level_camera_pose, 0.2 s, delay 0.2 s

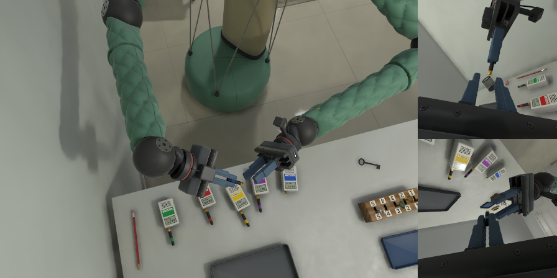R 54 703 132, 80 59 -13, 31 -22 93, 7. L 114 730 147, -72 -18 -67, -53 76 37, 28. Camera 923, 0 95 32, 100 0 0
R513676283580559487531478593007 L529683287428482433447576537028

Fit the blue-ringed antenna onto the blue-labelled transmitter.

R510673284580559488510507599000 L538682287442482420426554541060
